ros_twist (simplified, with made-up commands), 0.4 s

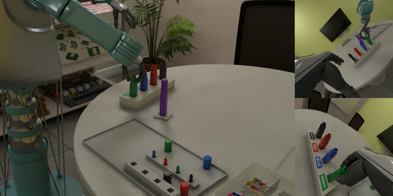R 398 -238 125, 0 0 -100, 75 -66 0, 25, tips 15 27 124, 21 68 125, 4 66 125. L 592 103 234, 4 -26 -97, -17 95 -26, 96, tips 15 12 123, 21 -106 124, 4 -106 125. Base. Camera -444 -1375 747, 56 69 -45, 78 -62 2

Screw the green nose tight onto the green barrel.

right_twist: {linear: {x: -0.001, y: 0.002, z: -0.001}, angular: {x: 0.00, y: 0.02, z: 1.71}}
right_gripper: {position: 0.036}
right_thumb: {thumb_x: 0.000, thumb_y: -0.012, thumb_z: 0.000}
right_index: {index_x: 0.000, index_y: 0.010, index_z: 0.000}
right_middle: {middle_x: 0.000, middle_y: 0.010, middle_z: 0.000}
left_twist: {linear: {x: 0.000, y: 0.000, z: 0.000}, angular: {x: 0.00, y: 0.00, z: 0.00}}
left_gripper: {position: 0.096}
left_thumb: {thumb_x: 0.000, thumb_y: 0.000, thumb_z: 0.000}
left_index: {index_x: 0.000, index_y: 0.000, index_z: 0.000}
left_middle: {middle_x: 0.000, middle_y: 0.000, middle_z: 0.000}
cmd_vel: {linear: {x: 0.000, y: 0.000}, angular: {z: 0.000}}
